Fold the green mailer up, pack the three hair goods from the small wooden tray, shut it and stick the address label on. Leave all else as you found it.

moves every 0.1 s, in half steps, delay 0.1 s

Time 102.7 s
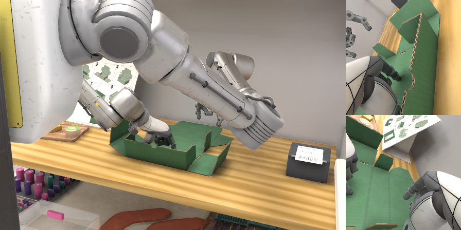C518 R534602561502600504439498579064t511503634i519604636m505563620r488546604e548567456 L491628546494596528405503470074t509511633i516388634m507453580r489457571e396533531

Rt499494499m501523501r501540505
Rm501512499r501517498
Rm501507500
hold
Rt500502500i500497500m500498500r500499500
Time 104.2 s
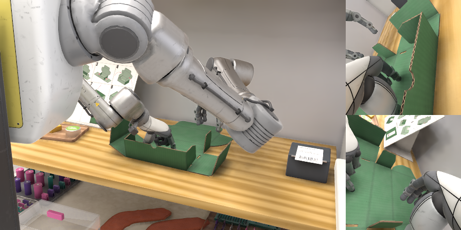C518 R534607561502600504439498579070t512509633i525592635m507597635r489597631e547568455 L491628546494596528405503470073t509510633i516388634m507453580r489457571e395533531

R500514500t501505500i500494500m500495500r500495500 Lt503481504
R500512500t501505500i500495500m500495500r500495500
R498512501t501504500i500495500m500495500r500495500
R499512503t501504500i500496500m500495500r500495500
R499514503i500496500m500495500r500495500
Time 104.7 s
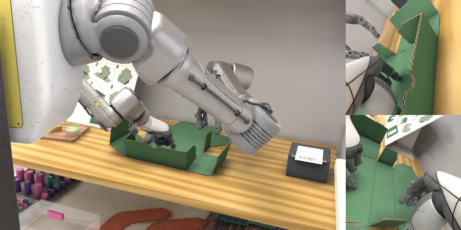C518 R534610561502600503439498579054t513516633i525584635m506589635r489590631e547569455 L491628546493596528405502470074t509511633i516388634m507453580r489457571e396533532

R500514500t501504500i500496500m500495500r500495500
R500514500t500503501i500496500m500495500r500495500
R500512500t500503501i500496500m500495500r500495500
R500512500t500503500i500496500m500495500r500495500
R498514501t501504500i500496500m500495500r500495500
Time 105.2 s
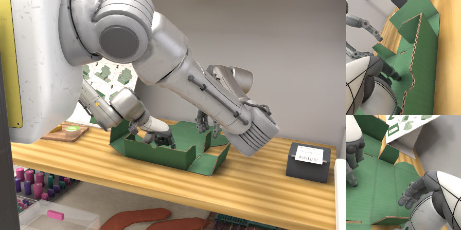C518 R534613561502600504439498579043t514520634i525578635m506581635r489582631e546570455 L491628546493596528405502470074t509511633i516388634m507453580r489457571e396533531

R498514501t501504500i500496500m500495500r500495500
R498512501t501504500i500496500m500495500r500495500
R500512500t501504500i500496500m500495500r500495500
R501512502t501504500i500496500m500495500r500495500
R501510502i500496500m500495500r500495500
